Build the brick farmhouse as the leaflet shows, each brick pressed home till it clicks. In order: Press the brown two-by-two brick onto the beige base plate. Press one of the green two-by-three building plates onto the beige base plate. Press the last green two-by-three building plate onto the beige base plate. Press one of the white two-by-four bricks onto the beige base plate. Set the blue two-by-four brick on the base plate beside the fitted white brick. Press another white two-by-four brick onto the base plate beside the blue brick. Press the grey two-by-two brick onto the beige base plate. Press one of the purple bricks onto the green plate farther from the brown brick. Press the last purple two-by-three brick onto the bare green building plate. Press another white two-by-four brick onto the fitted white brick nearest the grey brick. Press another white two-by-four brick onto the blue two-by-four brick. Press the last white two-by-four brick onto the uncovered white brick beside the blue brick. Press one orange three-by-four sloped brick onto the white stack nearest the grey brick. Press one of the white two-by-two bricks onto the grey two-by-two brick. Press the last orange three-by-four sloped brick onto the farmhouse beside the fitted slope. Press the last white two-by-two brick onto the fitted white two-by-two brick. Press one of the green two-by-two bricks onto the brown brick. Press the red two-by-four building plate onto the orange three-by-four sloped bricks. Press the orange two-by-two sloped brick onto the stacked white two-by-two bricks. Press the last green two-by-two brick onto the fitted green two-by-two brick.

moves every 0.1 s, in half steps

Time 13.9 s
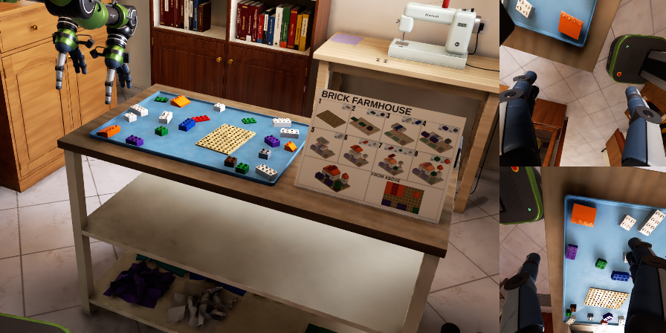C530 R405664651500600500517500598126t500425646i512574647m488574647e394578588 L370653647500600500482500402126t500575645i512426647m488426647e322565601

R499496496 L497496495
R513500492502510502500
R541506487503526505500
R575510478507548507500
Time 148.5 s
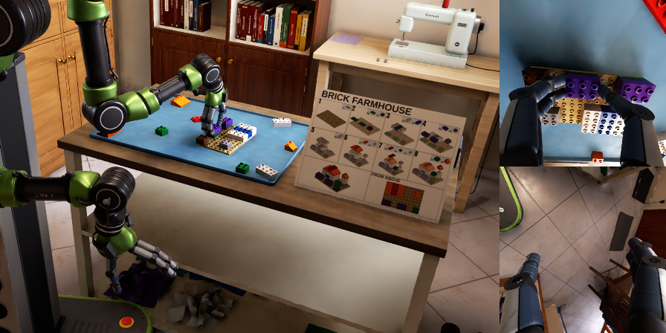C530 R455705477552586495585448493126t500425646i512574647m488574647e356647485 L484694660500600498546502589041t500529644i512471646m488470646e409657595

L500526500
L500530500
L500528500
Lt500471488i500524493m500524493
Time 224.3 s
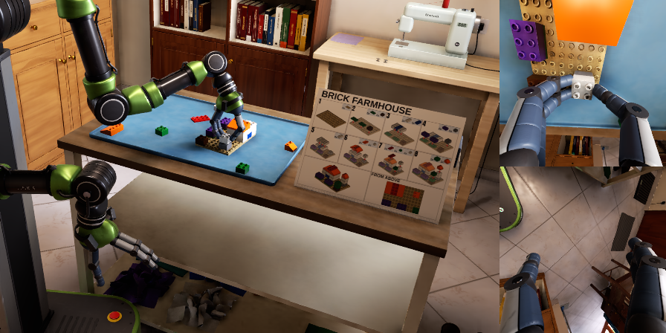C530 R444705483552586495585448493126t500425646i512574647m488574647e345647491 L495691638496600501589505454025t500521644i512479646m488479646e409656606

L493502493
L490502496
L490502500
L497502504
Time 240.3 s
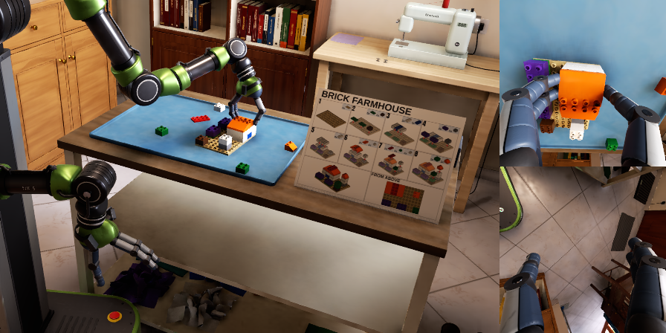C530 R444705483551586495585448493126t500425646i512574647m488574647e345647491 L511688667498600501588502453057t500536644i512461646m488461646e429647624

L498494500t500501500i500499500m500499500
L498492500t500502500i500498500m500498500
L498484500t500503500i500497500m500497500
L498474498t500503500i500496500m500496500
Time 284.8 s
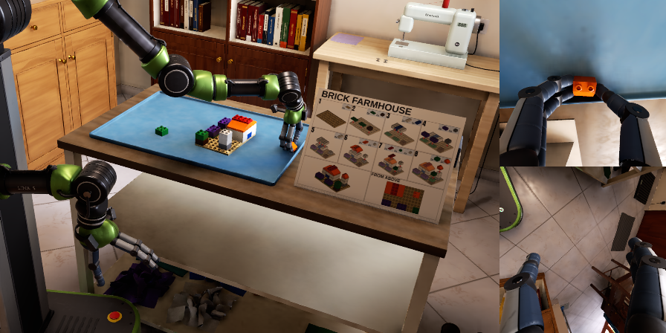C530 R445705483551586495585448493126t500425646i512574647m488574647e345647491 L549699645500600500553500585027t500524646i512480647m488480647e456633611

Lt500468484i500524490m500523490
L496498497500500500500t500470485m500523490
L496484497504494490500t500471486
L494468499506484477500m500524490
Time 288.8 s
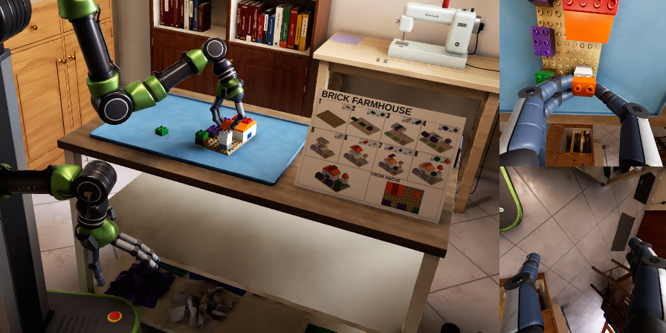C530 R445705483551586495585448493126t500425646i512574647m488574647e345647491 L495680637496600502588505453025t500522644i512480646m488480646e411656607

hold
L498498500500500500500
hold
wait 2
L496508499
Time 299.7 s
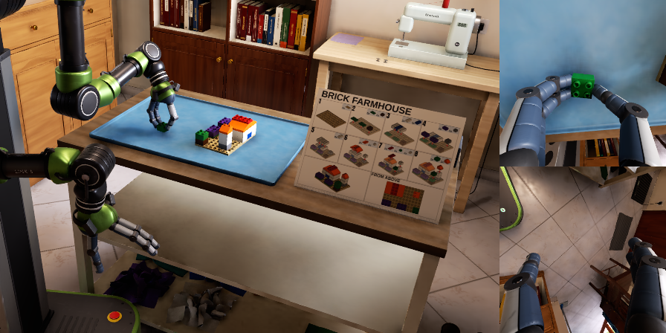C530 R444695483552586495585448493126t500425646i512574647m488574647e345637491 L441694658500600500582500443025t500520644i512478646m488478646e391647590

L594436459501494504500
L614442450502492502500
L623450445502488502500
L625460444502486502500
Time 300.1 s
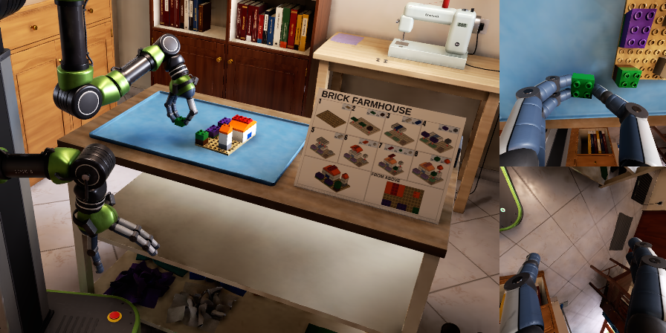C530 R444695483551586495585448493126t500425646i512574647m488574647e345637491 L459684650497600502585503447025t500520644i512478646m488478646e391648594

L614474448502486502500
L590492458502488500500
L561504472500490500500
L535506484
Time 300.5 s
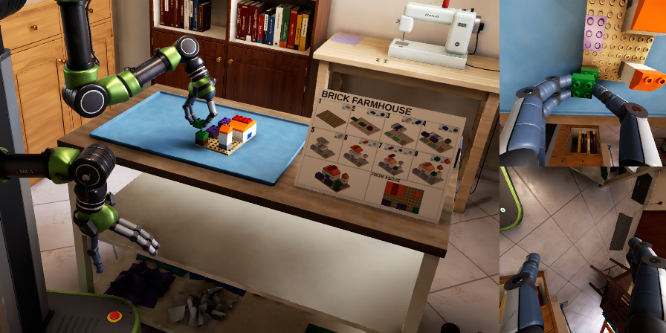C530 R445695483551586495585448493126t500425646i512574647m488574647e345637491 L473682643496600502588505453025t500520644i512478646m488478646e395648598

L518504491
hold
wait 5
Lt500474488m500524490
hold
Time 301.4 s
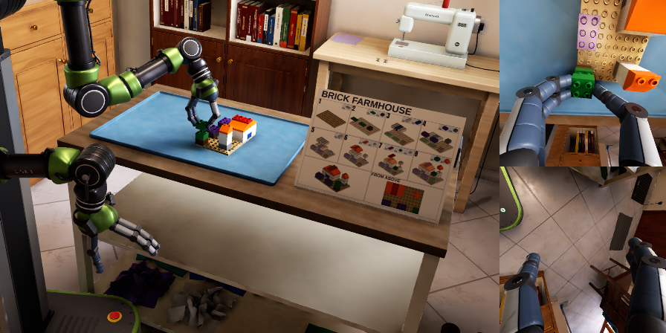C530 R445695483551586495585448493126t500425646i512574647m488574647e345637491 L475683643496600502588504453025t500521644i512478646m488478646e395648599

hold
L498508500
L498518498502500500500
L496520499
L496516501
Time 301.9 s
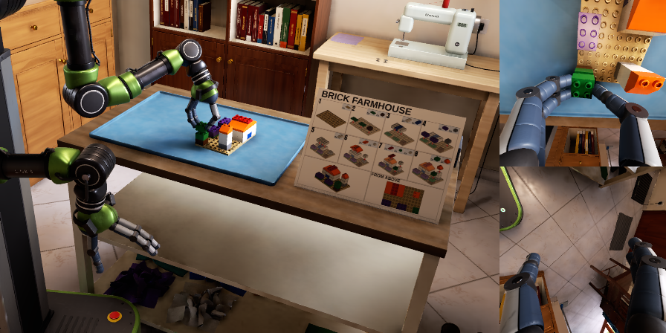C530 R445695483551586495585448493126t500425646i512574647m488574647e345637491 L475685643496600502588505453025t500521644i512478646m488478646e395648598

L497510504
L501506504
L504504499
L505502493
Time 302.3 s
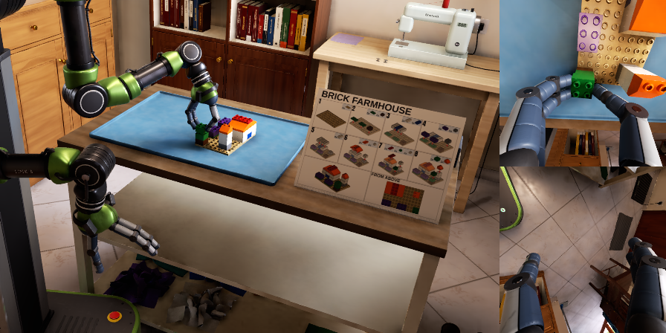C530 R444695483552586495585448493126t500425646i512574647m488574647e345637491 L475686643496600503588505453025t500520644i512478646m488478646e395648598

L500502490
L493502493
L490502496
L492502501
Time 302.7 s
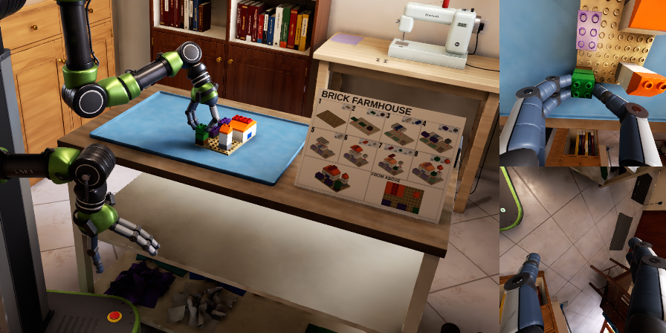C530 R445695483551586495585448493126t500425646i512574647m488574647e345637491 L475686642496600503588505453025t500521644i512478646m488478646e394648598

L497500504
L503500505
L502502502
hold
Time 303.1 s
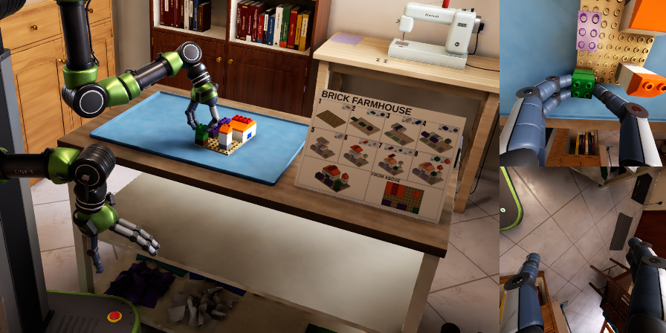C530 R444695483551586495585448493126t500425646i512574647m488574647e345637491 L475686643496600503588505453025t500520644i512478646m488478646e395648598

L500508500
L498516500
L498522500
L498526500
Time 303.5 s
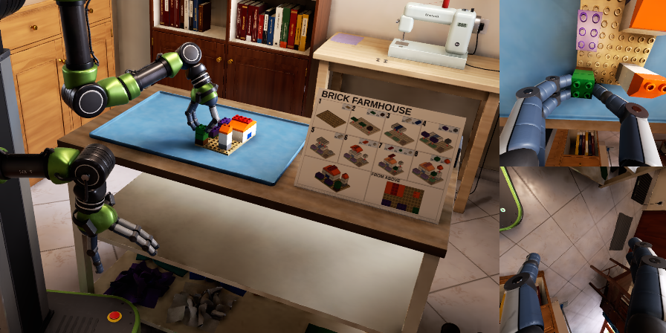C530 R444695483552586495585448493126t500425646i512574647m488574647e345637491 L475687642496600503588505453025t500520644i512478646m488478646e394648598

hold
Lt500473487m500523491
hold
hold
L498512500
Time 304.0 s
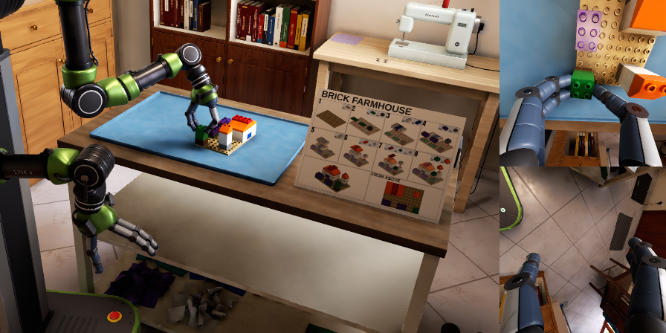C530 R444695483552586496585448492126t500425646i512574647m488574647e345637491 L475688642496600503588505454025t500520643i512478646m488478646e394648598

L498504500
L498502500
hold
hold
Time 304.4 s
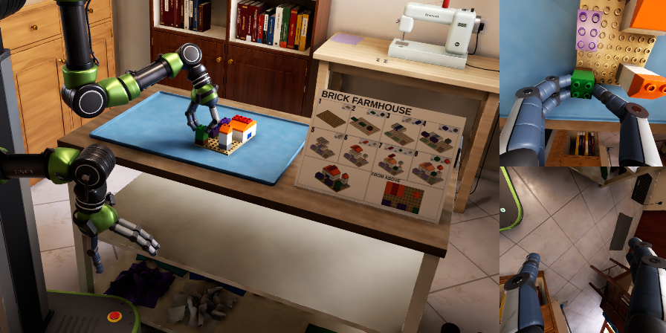C530 R444695483551586495585448493126t500425646i512574647m488574647e345637491 L475687642496600503588505453025t500520643i512478646m488478646e394648598

hold
L498502500t500480491i500518494m500518494
L498498500t500493498i500506499m500506499
L498496500t500501500i500499500m500499500
L500490500t500502500i500498500m500498500
L500472500t500502500i500497500m500497500
L502448502t500503500i500496500m500496500
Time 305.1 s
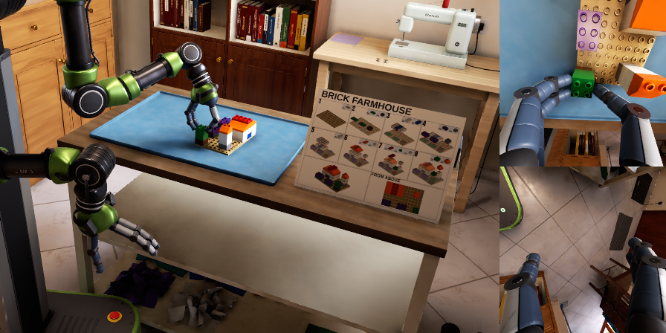C530 R445695483551586495585448493126t500425646i512574647m488574647e345637491 L475687643496600503588505453030t500523644i512476646m488476646e395648598

L520426512500500498500t500507501i500494500m500494500
L544412526498500498500t500507501
L570410540497500495500t500506501
L585416549497500495500
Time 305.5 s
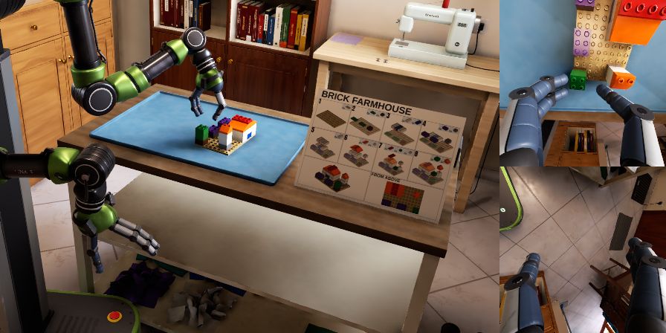C530 R444695483552586495585448493126t500425646i512574647m488574647e345637491 L480674646497600502588504454042t500530645i512470646m488470646e402647604

L579438548497500495500
L564458539497500495500
L542478525
L524490514
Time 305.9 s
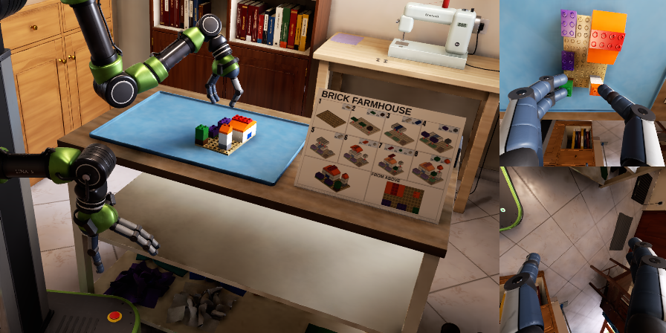C530 R445695483551586495585448493126t500425646i512574647m488574647e345637491 L492666652499600500589501453044t500531645i512470646m488470646e414645613

hold
Lt500501500
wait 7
L496496497
hold
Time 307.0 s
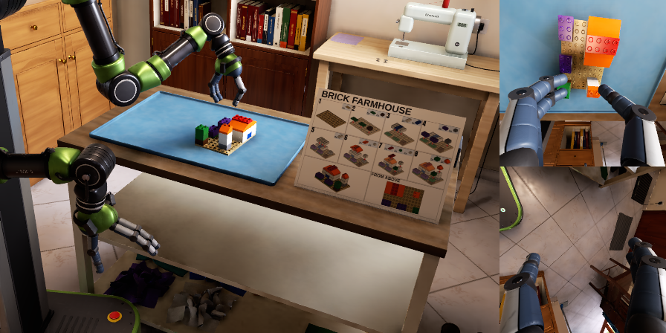C530 R445695483551586495585448493126t500425646i512574647m488574647e345637491 L493666653500600500589500454045t500532645i512470646m488470646e415644613

hold
hold
hold
hold
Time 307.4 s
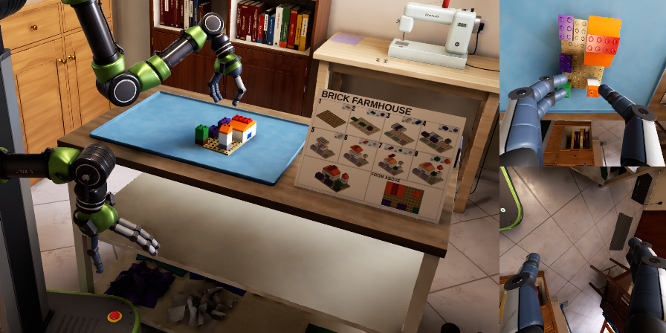C530 R445695483551586495585448493126t500425646i512574647m488574647e345637491 L493665653500600500589500454045t500532645i512470646m488470646e415644613

hold
hold
hold
hold
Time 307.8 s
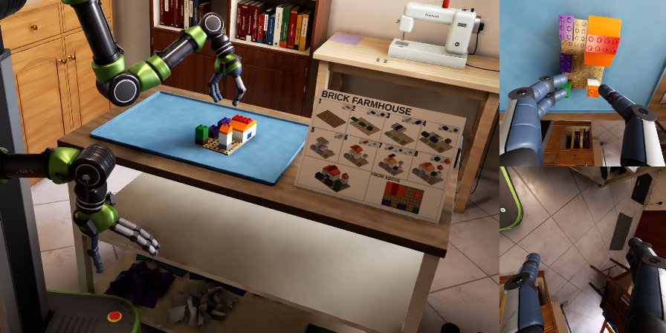C530 R445695483551586495585448493126t500425646i512574647m488574647e345637491 L493665653500600500589500454045t500532645i512470646m488470646e415644613

done
